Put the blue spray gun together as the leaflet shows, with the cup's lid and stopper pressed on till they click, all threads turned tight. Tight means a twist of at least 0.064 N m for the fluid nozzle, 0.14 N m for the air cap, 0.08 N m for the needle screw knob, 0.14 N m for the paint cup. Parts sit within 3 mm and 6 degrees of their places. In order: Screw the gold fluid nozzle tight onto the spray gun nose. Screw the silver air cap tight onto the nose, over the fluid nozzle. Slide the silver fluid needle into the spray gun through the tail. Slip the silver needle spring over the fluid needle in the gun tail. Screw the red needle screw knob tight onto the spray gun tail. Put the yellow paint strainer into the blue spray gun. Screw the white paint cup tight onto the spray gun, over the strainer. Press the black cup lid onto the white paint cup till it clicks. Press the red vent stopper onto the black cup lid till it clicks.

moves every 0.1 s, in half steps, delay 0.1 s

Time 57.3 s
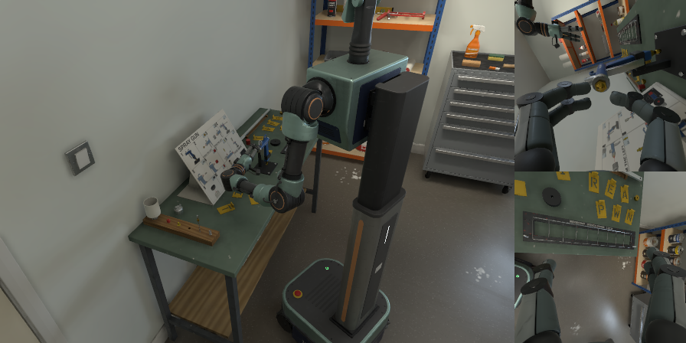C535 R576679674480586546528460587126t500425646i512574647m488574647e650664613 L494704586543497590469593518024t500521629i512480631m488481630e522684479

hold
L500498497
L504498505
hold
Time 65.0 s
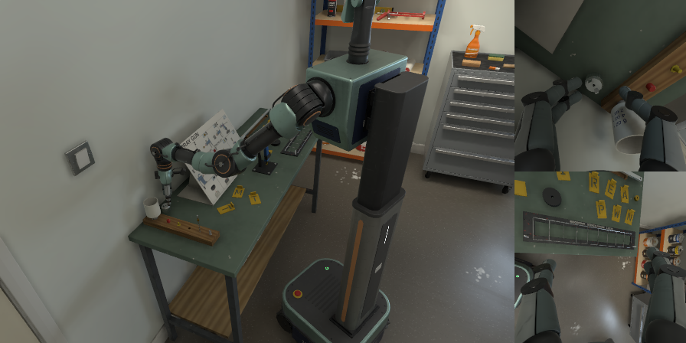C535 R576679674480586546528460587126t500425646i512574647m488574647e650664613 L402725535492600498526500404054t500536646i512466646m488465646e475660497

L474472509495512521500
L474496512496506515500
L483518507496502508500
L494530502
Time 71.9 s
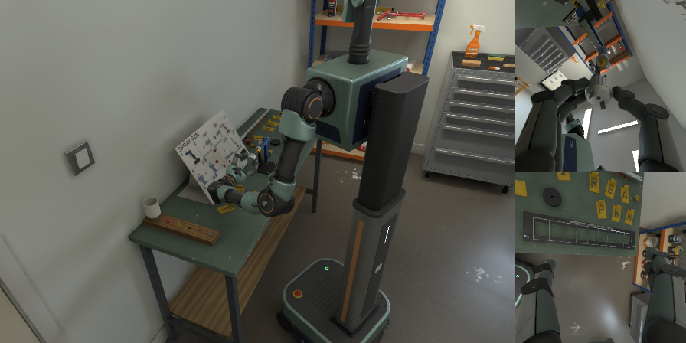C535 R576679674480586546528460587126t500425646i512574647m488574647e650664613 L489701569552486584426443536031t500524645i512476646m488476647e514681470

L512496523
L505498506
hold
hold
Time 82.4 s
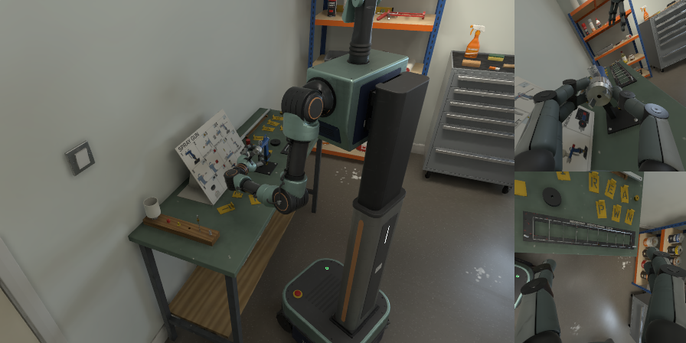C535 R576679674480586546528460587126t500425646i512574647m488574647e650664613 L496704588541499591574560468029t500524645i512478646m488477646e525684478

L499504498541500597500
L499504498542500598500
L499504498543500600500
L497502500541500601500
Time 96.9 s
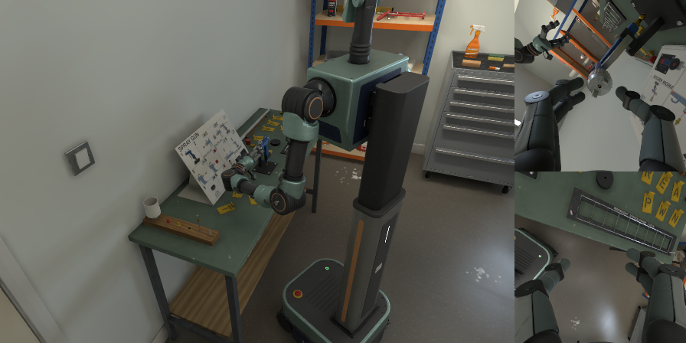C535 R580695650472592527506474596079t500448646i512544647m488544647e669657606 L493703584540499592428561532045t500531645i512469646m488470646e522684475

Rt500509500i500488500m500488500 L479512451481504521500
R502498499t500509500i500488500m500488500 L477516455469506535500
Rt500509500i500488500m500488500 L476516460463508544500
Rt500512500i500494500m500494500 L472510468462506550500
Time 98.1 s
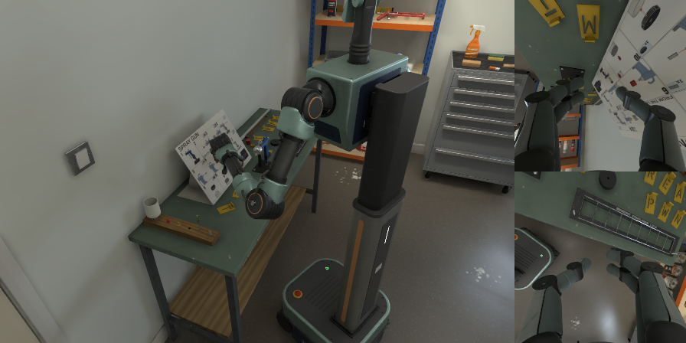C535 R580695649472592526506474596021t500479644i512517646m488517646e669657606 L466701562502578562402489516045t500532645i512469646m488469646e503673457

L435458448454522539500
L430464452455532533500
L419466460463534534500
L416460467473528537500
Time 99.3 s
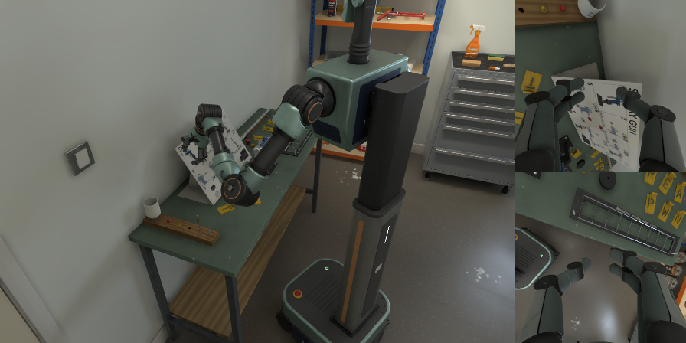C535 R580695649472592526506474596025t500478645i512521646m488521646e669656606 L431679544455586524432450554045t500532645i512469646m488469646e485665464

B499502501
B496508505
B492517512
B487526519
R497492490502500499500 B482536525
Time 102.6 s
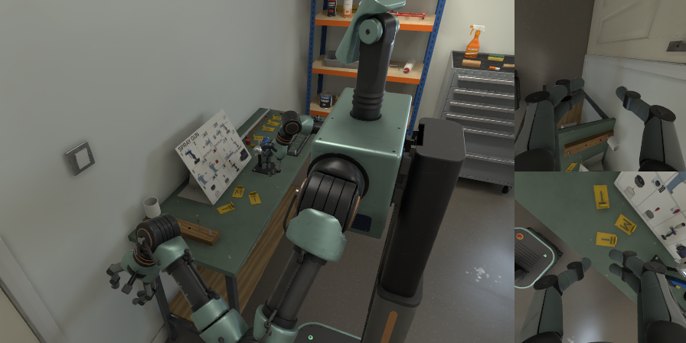C535 R508699540464593506462480590025t500478645i512521646m488521646e607661535 L417679385449586504416450521045t500532645i512469646m488469646e498665335

R426556460491492519500
R413546459494494529500
R411542459488490538500
R413546459481486546500
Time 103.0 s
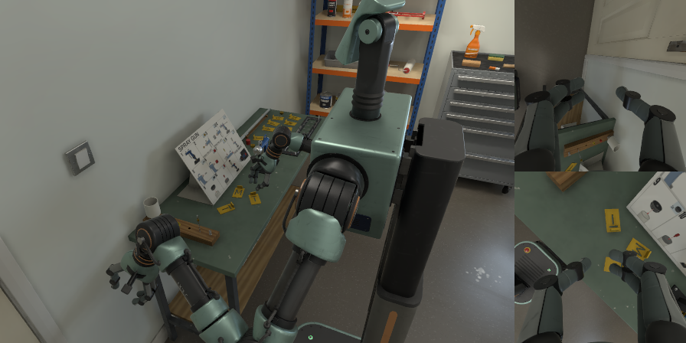C535 R493711533452588496459482589025t500478645i512521646m488521646e596677516 L416680385449586504416450521045t500532645i512469646m488469646e498665335

R429552457470482544500
R445556456463478541500
R459548458459482539500
R466538460457486539500
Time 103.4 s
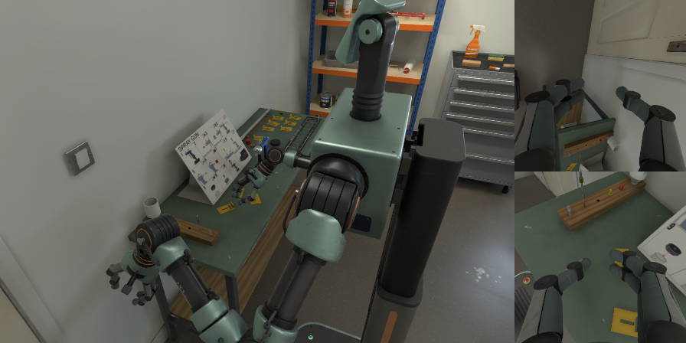C535 R476722523431567473452486587025t500478645i512521646m488521646e590681508 L417680385449586504416450521045t500532645i512469646m488469646e498665335

R467522462455490540500
R465508461457494543500
R458492459461500548500
R449480458466504549500
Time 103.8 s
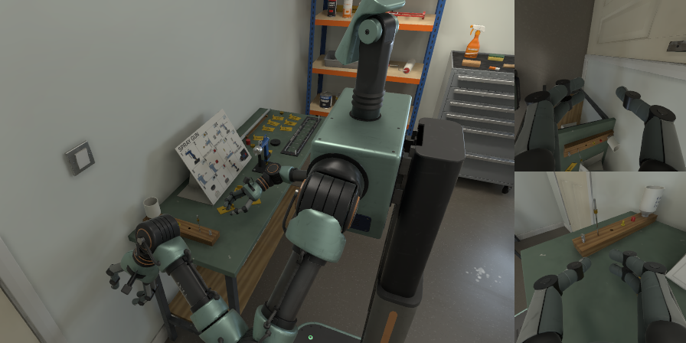C535 R468727514419533451448498585025t500478645i512521646m488521646e581682506 L417680385449586504416450521045t500532645i512469646m488469646e498665335

R449478463479504535500
R449484463486502522500
R456490470
R466496478498500504500
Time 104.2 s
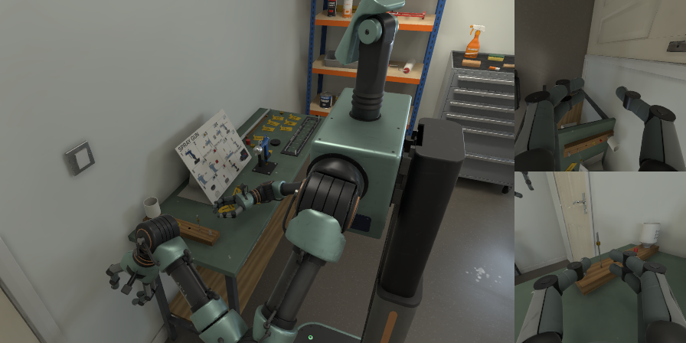C535 R456723505413501450450500587025t500478645i512521646m488521646e568682501 L416680385449586504416450521045t500532645i512469646m488469646e498665334

R481498487
hold
hold
hold
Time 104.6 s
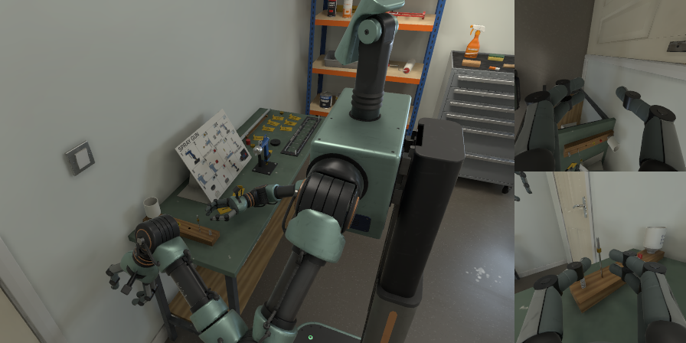C535 R451722502413499450450500587025t500478645i512521646m488521646e563682500 L416680385449586504416450521045t500532645i512469646m488469646e498665334

hold
hold
R502498503
hold
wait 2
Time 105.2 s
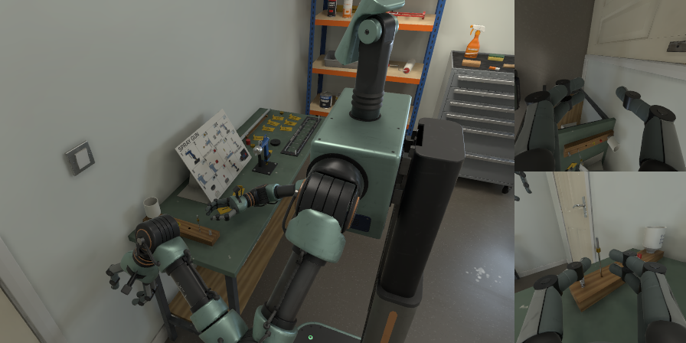C535 R452722503413500450450500587025t500478645i512521646m488521646e563682500 L417680385449586504416450521045t500532645i512469646m488469646e498665334

R487498485506502501500
R471498474511502505500
R463496470
R464498474
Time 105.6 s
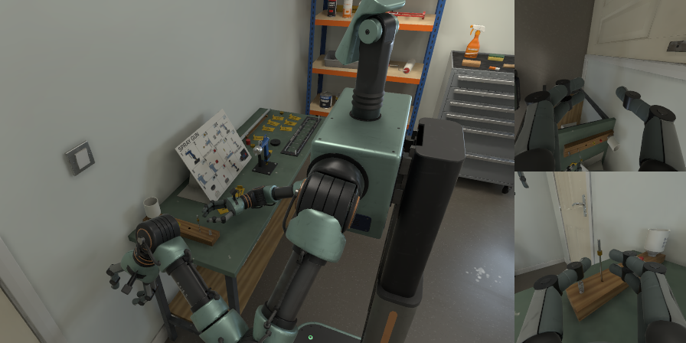C535 R448722499413500451451495587025t500478645i512521646m488521646e561681498 L417680385449586504416450521045t500532645i512469646m488469646e498665334

R470498480
R478498486
R490498493
hold
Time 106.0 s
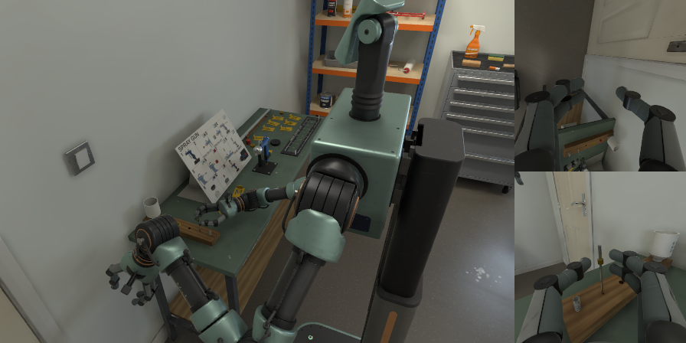C535 R441722496413500451451495587025t500478645i512521646m488521646e554680497 L416680385449586504416450521045t500532645i512469646m488469646e498665334

hold
Rt500504500i500497500m500497500
Rt500505500i500496500m500496500
hold
Rt500505500i500496500m500496500
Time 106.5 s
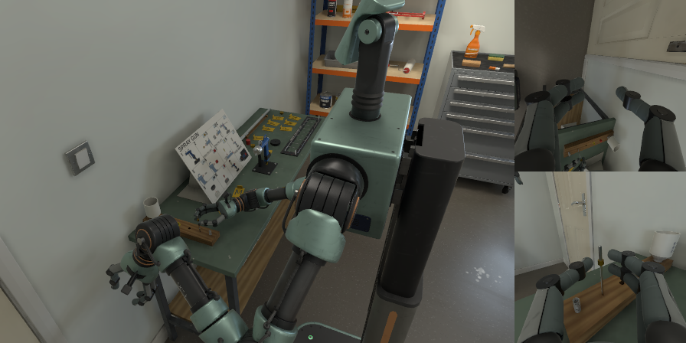C535 R441722495413500451451495587019t500482645i512518646m488518646e554679497 L417680385449586504416450521045t500532645i512469646m488469646e498665334

Rt500505500i500496500m500496500
Rt500505500i500496500m500496500
Rt500505500i500496500m500496500
Rt500505500i500496500m500496500
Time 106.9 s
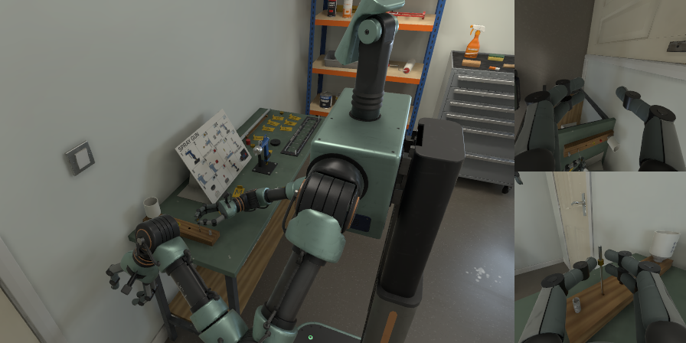C535 R441722495413500451451495587010t500487645i512514646m488514646e554679497 L417680385449586504416450521045t500532645i512469646m488469646e498665334

Rt500505500i500496500m500496500
Rt500505500i500496500m500496500
Rt500501500i500499500m500501500
Rt500503498i500497499m500498499
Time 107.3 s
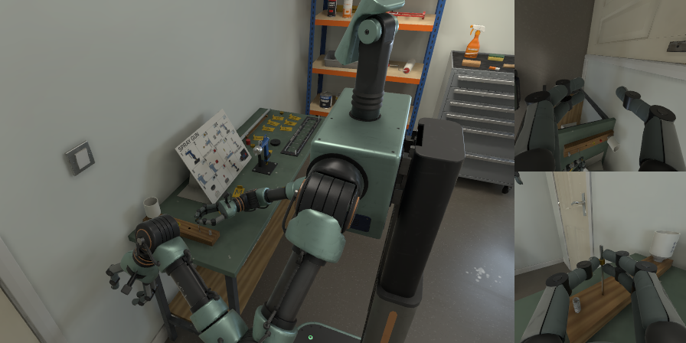C535 R441722495413500451451495587004t500491646i512512647m488511647e554679497 L417680385449586504416450521045t500532645i512469646m488469646e498665334

Rt500507496i500495497m500495497
Rt500509496i500493497m500493498
Rm500494498
hold
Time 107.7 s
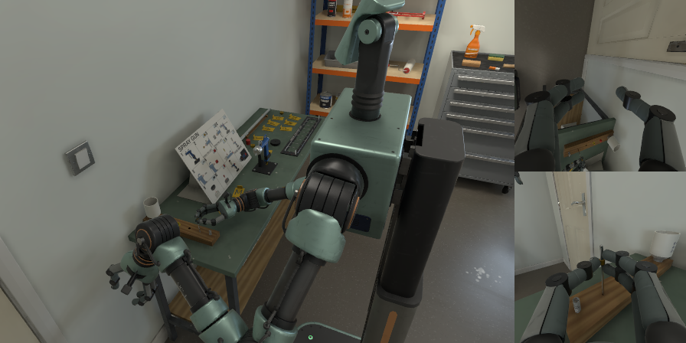C535 R441722495413500451451495587002t500492645i512511646m488510646e554679497 L417680385449586504416450521045t500532645i512469646m488469646e498665334

hold
R503484500
R503470500
R504462499500498503500
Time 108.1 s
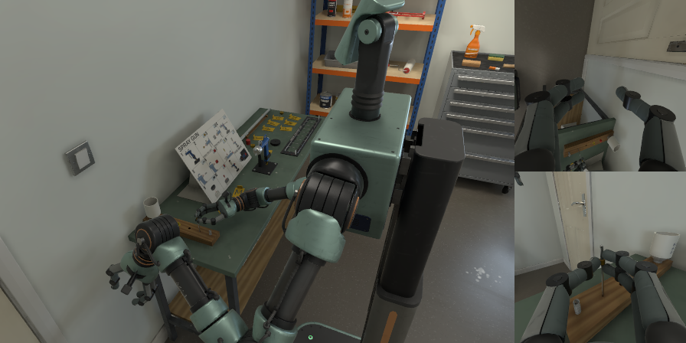C535 R441721495413500451451495587002t500492645i512511646m488510646e554680496 L416680385449586504416450521045t500532645i512469646m488469646e498665334

R504460499
R502456503499498496500
R499456513498498487500
R498464534496500471500
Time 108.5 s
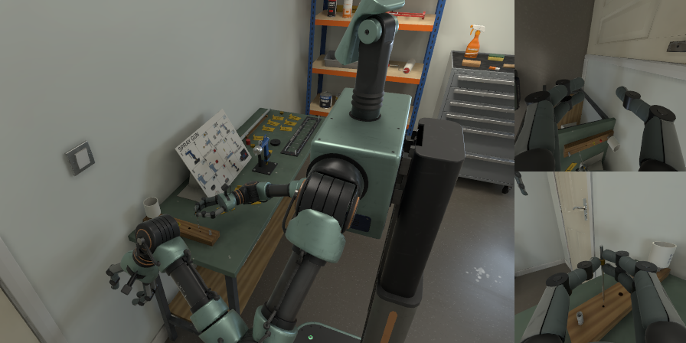C535 R441712496414502449449496586002t500492645i512511646m488510646e559681495 L417680385449586504416450521045t500532645i512469646m488469646e498665334

R499474560494504458500
R504478586492514449500
R510482606493524446500
R516482614495532452500
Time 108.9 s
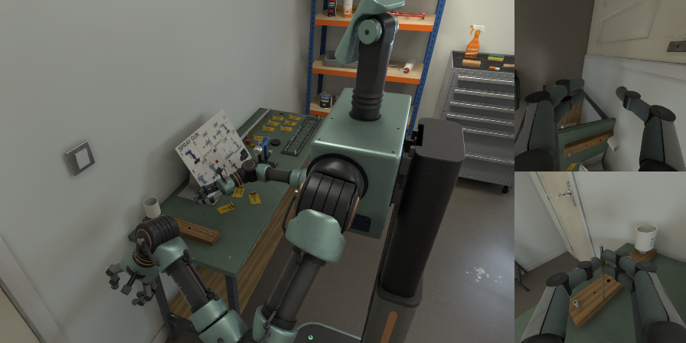C535 R441708510415527454457515589002t500492645i512511646m488511646e562681501 L416680385449586504416450521045t500532645i512469646m488469646e498665334

R520480616495536456500
R525476616496540464500
R528470616496542471500
R533470610497542475500
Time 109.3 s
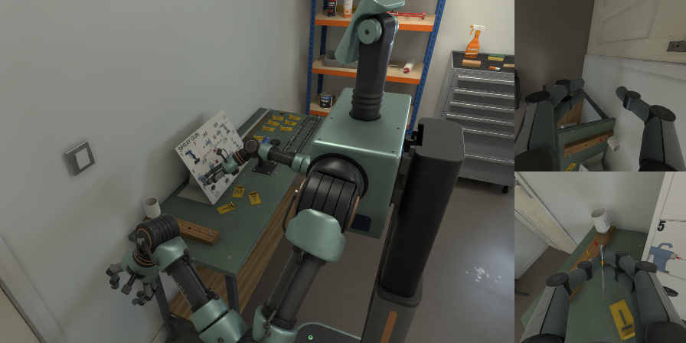C535 R446704535417551475488527596002t500492645i512511646m488511646e565678512 L417680385449586504416450521045t500532645i512469646m488469646e498665334

R536466610497544480500
R538462611497544482500
R540462607498542487500
R544460604497542490500
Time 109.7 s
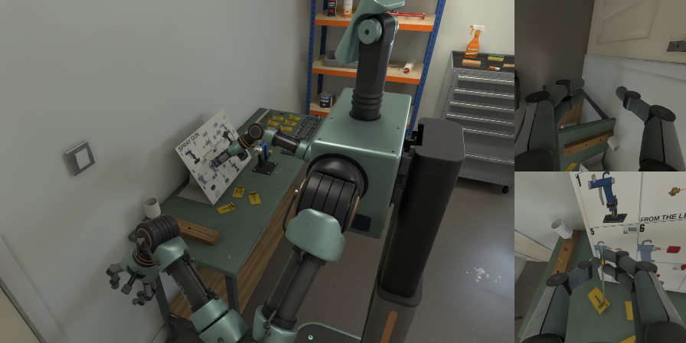C535 R453698559422562498521528594002t500492645i512511646m488511646e569674523 L417680385449586504416450521045t500532645i512469646m488469646e498665334

R545460606499542491500
R546462605497540492500
R549462605495540494500
R550468602495538494500
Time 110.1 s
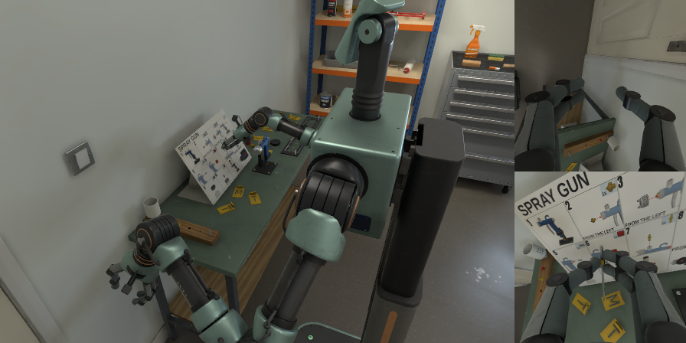C535 R463690582428567520549528583002t500492645i512511646m488511646e574668533 L417680385449586504416450521045t500532645i512469646m488469646e498665334

R551470604496538495500
R555474603495536496500
R558478604492534496500
R560482602489534495500
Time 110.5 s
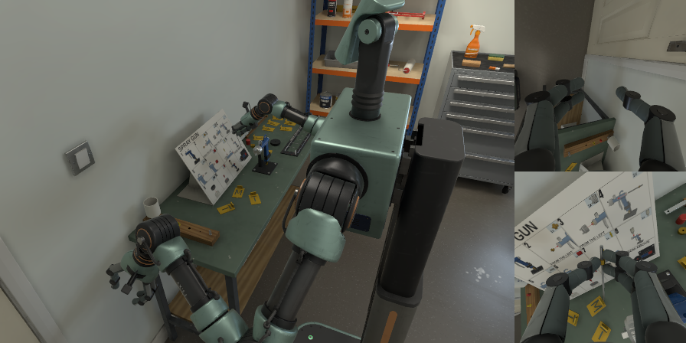C535 R474685604438571535570529565002t500492645i512511646m488511646e577660542 L417680385449586504416450521045t500532645i512469646m488469646e498665334

R564486602488534497500
R569492598486534498500
R572496596483534500500
R576504591478534501500
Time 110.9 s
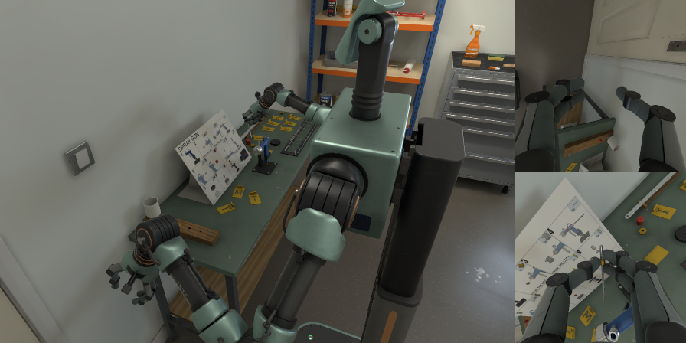C535 R488683626449576541584533543002t500492645i512511646m488511646e578651549 L417680385449586504416450521045t500532645i512469646m488469646e498665334

R584510588475536503500
R587522575472538506500
R590532566467540509500
R579544541464538511500
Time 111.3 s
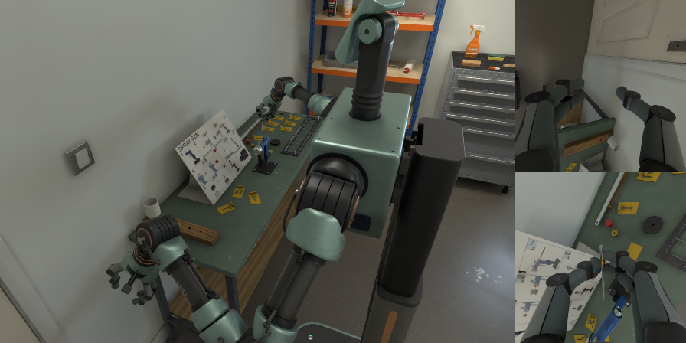C535 R506687643457582538590542512002t500492645i512511646m488511646e576643554 L417679385449586504416450521045t500532645i512469646m488469646e498665334

R572552521461536514500
R559556499462534515500
R545558480462534515500
R527548473471526511500
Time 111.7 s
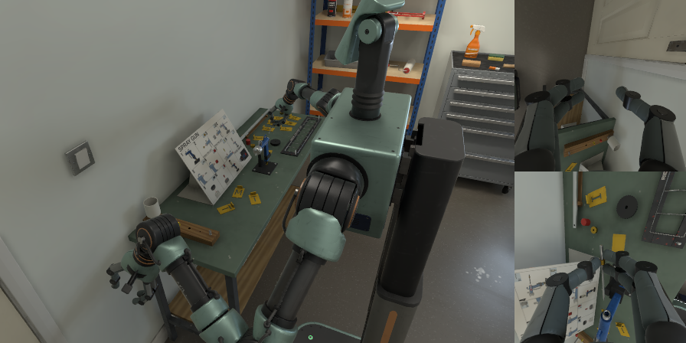C535 R520698647455586525583550476002t500492645i512511646m488511646e571636557 L417679385449586504416450521045t500532645i512469646m488469646e498665334

R508522477486512505500i500492497m500493497
R500504483t500504498i500496499m500496499
R500496490
hold
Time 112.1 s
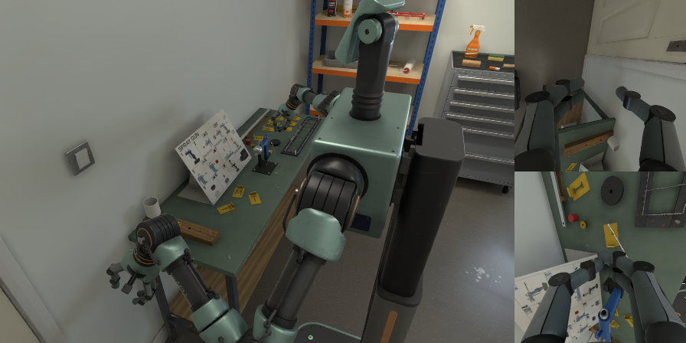C535 R521703643454586520579550465000t500497643i512506645m488506645e573638557 L417679385449586504416450521045t500532645i512469646m488469646e498665334

hold
hold
Rt500501500i500499500m500499500
Rt500499501i500501501m500501501
R501494494
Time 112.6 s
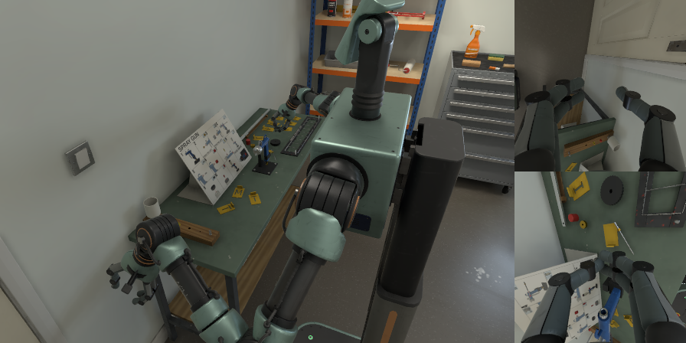C535 R521703643454587520579550465000t500497643i512506645m488506645e574638557 L417679385449586504416450521045t500532645i512469646m488469646e498665334

R500494493
Rt500502499i500498499m500498499
Rt500505498i500496498m500496498
Rt500506498i500495498m500495498
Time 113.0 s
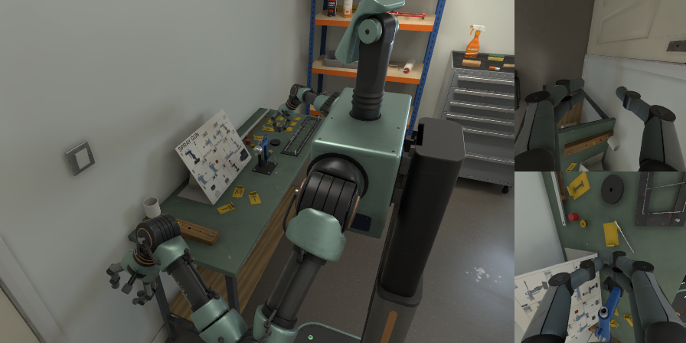C535 R521703642454587520579550465000t500497644i512506646m488506646e575639556 L417679385449586504416450521045t500532645i512469646m488469646e498665334

Rt500503499i500498499m500498499
Rt500495502i500505502m500505502
Rt500479507i500520506m500520506
Rt500449507i500547506m500545506
Rt500439502i500558500m500558500
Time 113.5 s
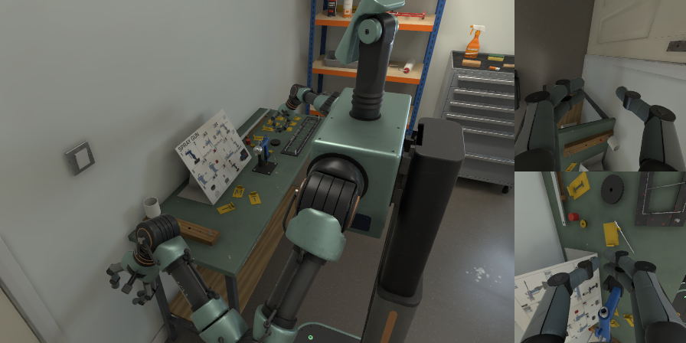C535 R521703642454587520579550465014t500486648i512517649m488517649e575639556 L417679385449586504416450521045t500532645i512469646m488469646e498665334

Rt500453497i500540498m500547496
Rt500471494i500526495m500530494
Rt500488496i500514496
Rt500492497
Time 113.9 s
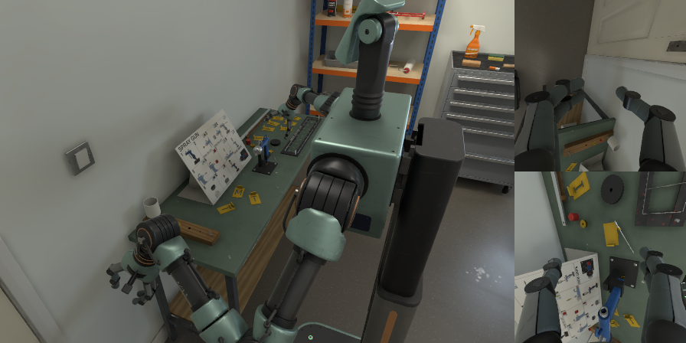C535 R521703642454587520579550465122t500430648i512567649m488571648e575639556 L417679385449586504416450521045t500532645i512469646m488469646e498665334

hold
B504496500
Rt500499500 B513487500
B525476500
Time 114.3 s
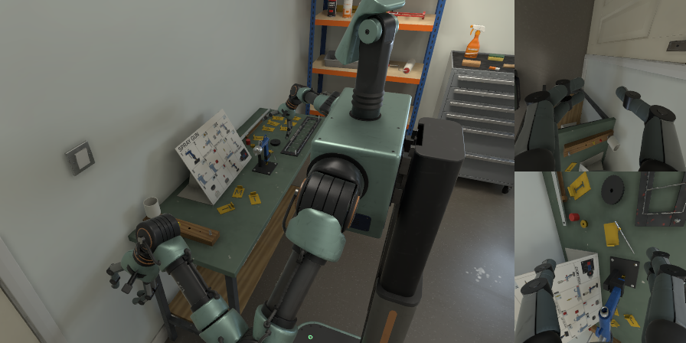C535 R521702643454586521579550465126t500424646i512573647m488574647e575639557 L416679386449586504416450521045t500532645i512469646m488469646e498665335

B535468500
Rt500501500 B541462499
B545458499
B543460500
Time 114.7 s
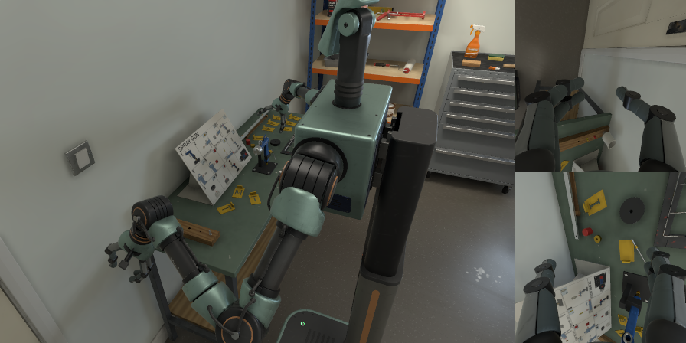C535 R513703662454587521579550465126t500425646i512573647m488574647e567639573 L408680405449586504416450522045t500532645i512469646m488469646e491665352

B539464500
B531471500
B521480500
B510490500
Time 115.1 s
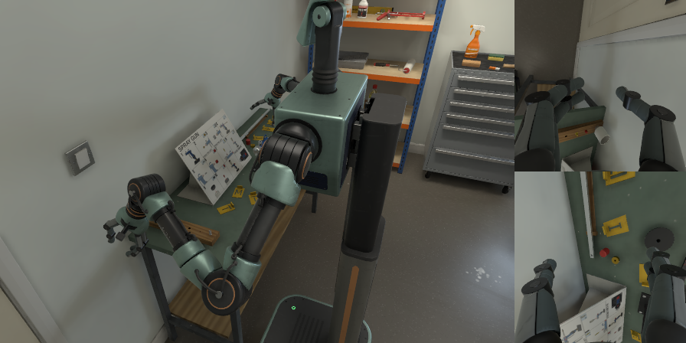C535 R504704683454587520579550464126t500425646i512573647m488574647e559639594 L400680426450586504416450522045t500532645i512469646m488469646e482665372

hold
hold
hold
hold
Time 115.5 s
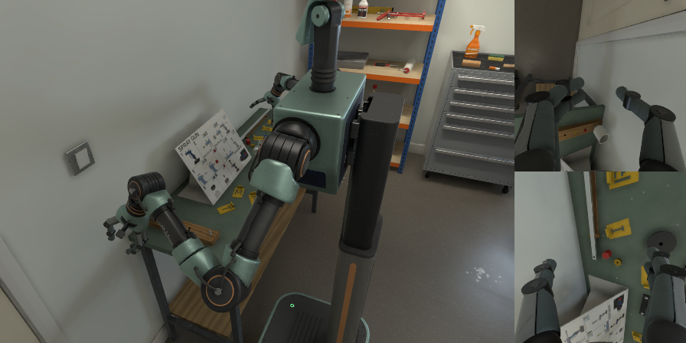C535 R505702683454586521579550465126t500425646i512573647m488574647e559639597 L400679426449586504416450522045t500532645i512469646m488469646e481664374

hold
hold
hold
R504494495
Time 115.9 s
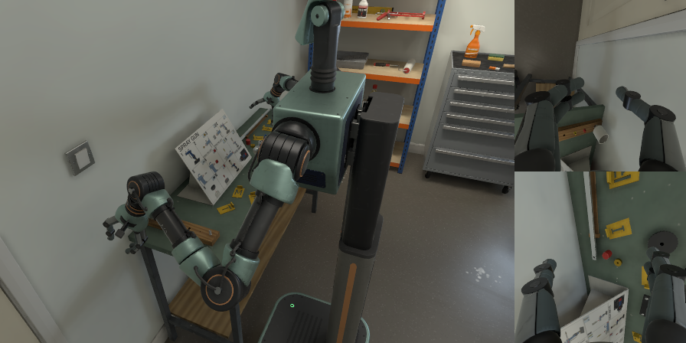C535 R504703684454587520579550465126t500425646i512573647m488574647e558639597 L399680427449586504416450522045t500532645i512469646m488469646e481665376

hold
hold
R501502494500498497500t500506500i500494500m500493500
R500506490501496494500t500512500i500489500m500488500
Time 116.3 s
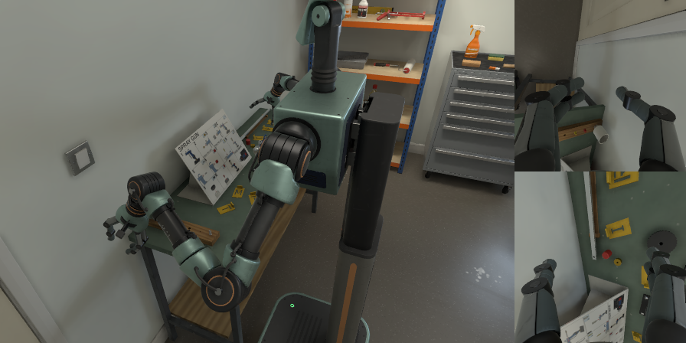C535 R504703683454587520579550465126t500425646i512573647m488574647e558639597 L399679426449586504416450522045t500532645i512469646m488469646e481665375

R502506486501494494500i500489500
R505506484501492494500t500509499i500490499m500490499
R507506483501492492500t500507499i500490499m500490499
R505506484503492490500t500506500i500489500m500489500
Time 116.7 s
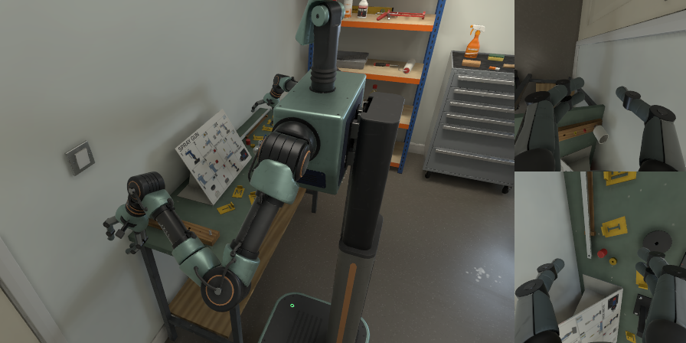C535 R505705681457589519583546469104t500439646i512559647m488559647e559640597 L399679427449586504416450522045t500532645i512469646m488469646e481665376

R505510484505492489500t500506500i500488500m500488500
R504510482505492489500t500507500i500488497m500488497
R506512478503490488500t500508500i500488494m500488494
R509512479505490486500t500508500i500487487m500487487
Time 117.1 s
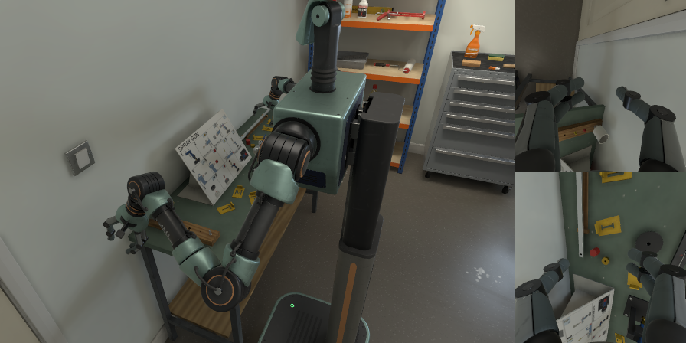C535 R505707678464591519588540475081t500446646i512545645m488544645e561643596 L399679427449586504416450522045t500532645i512469646m488469646e481665376

R509512479506490488500t500508499i500488487m500488487
R508514477507488485500t500509495i500489490m500489490
R508516474507488485500t500509491i500490495m500490495
R508518474505488486500t500510488i500491499m500491499
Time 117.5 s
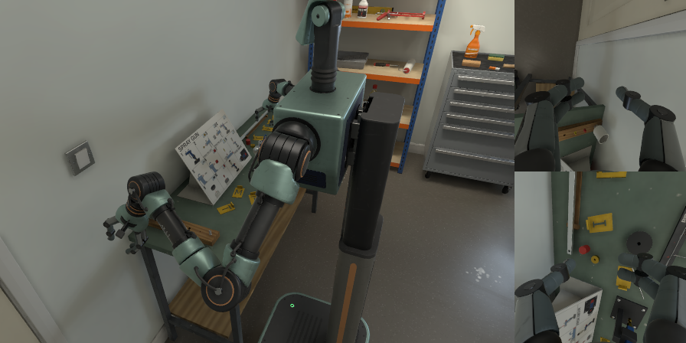C535 R507711674471594520593532484055t500457643i512529631m488529631e564646594 L399679427449586504416450522045t500532645i512469646m488469646e481665376

R510520473502488486500t500511488i500488500m500488500
R509518471501488487500t500510492i500495500m500495500
R510516470501488487500t500508496i500494500m500494500
R513514471499486488500t500506499
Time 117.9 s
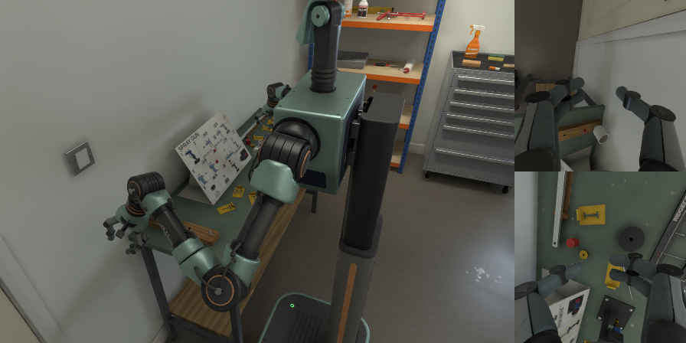C535 R509715668479596520597523493032t500470630i512519631m488519631e567649592 L399679427449586504416450522045t500532645i512469646m488469646e481665376

R513512471496486488500t500505500
R512510469496488488500t500507500
R510510470495488489500t500506500
R512510469495488489500t500505500
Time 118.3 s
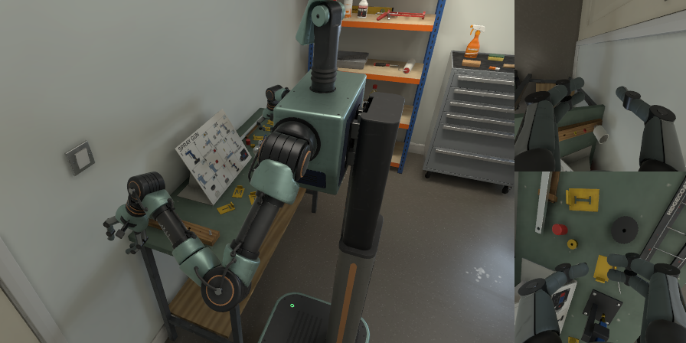C535 R512718662486598516599514502022t500477630i512517631m488516631e569651591 L399679427449586504416450522045t500532645i512469646m488469646e481665376

R513508471495488489500t500500499i500499500
R513508471492490489500t500501499i500498499m500498499
R512506472493490490500t500503500i500499500m500499500
R511506475494490492500t500502500i500499499m500498499
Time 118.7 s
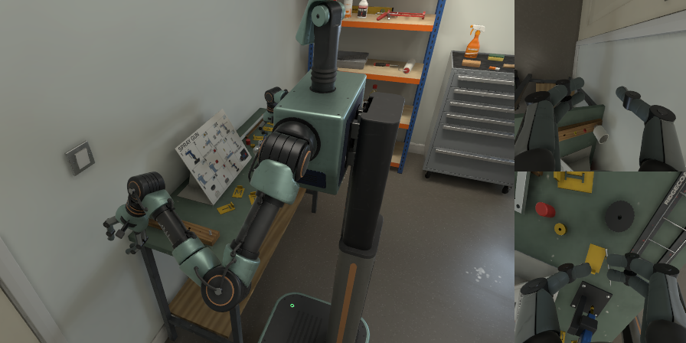C535 R514721656493599510599507509019t500480629i512516631m488516631e569652590 L399679427449586504416450522045t500532645i512469646m488469646e481665376

R512508476494492492500t500504499i500498499m500498499
R511508477494492492500t500501500i500501500m500501500
R509512481495494494500
R508514487496496495500
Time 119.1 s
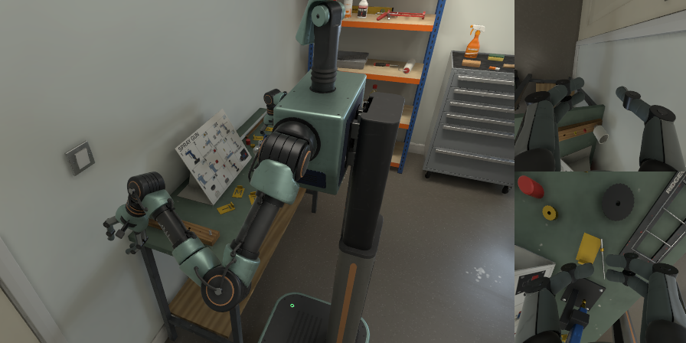C535 R516723651498600506599501515015t500483629i512515630m488515630e570653589 L399679427449586504416450522045t500532645i512469646m488469646e481665376

R504514492
R502514496
R502514499
R502514499
